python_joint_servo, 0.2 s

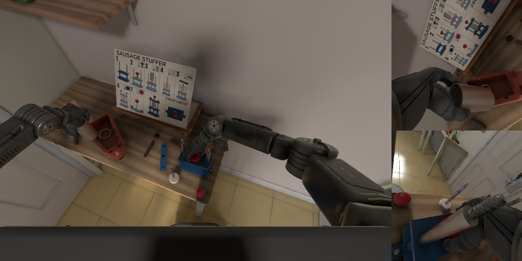R joints 47 20 -80 70 91 -55 -74, 430 3 105, -1 0 -100, -33 94 0, 47, tips 13 10 104, 20 69 105, 5 69 105, -9 36 47, -18 35 43. L joints 7 69 -22 102 42 -46 6, 498 446 252, 10 35 -93, -95 31 2, 47, tips 13 -10 105, 21 -69 105, 5 -69 105, -9 -36 47, -19 -35 43. Torso joints 935. Base. Head 0 57. Camera 124 3 791, 54 0 -84, 0 -100 0
right.servo_j([0.814, 0.344, -1.402, 1.219, 1.582, -0.964, -1.290])
right.gripper.move(0.047)
right.move_thumb(0.013, 0.010, 0.104)
right.move_index(0.020, 0.069, 0.105)
right.move_middle(0.005, 0.069, 0.105)
right.move_ring(-0.009, 0.036, 0.047)
right.move_little(-0.018, 0.035, 0.043)
left.servo_j([0.118, 1.212, -0.380, 1.786, 0.727, -0.802, 0.102])
left.gripper.move(0.047)
left.move_thumb(0.013, -0.010, 0.105)
left.move_index(0.021, -0.069, 0.105)
left.move_middle(0.005, -0.069, 0.105)
left.move_ring(-0.009, -0.036, 0.047)
left.move_little(-0.019, -0.035, 0.043)
torso.move(0.935)
base.move(0.000, 0.000, 0.000)
head.move(0.001, 0.999)

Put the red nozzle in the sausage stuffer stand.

right.servo_j([0.814, 0.343, -1.403, 1.217, 1.580, -0.963, -1.290])
right.gripper.move(0.032)
right.move_thumb(0.014, 0.026, 0.102)
right.move_index(0.019, 0.061, 0.105)
right.move_middle(0.005, 0.061, 0.104)
left.servo_j([0.118, 1.214, -0.379, 1.789, 0.728, -0.805, 0.103])
left.gripper.move(0.032)
left.move_thumb(0.014, -0.035, 0.100)
left.move_index(0.018, -0.055, 0.103)
left.move_middle(0.005, -0.056, 0.102)
left.move_little(-0.018, -0.035, 0.042)
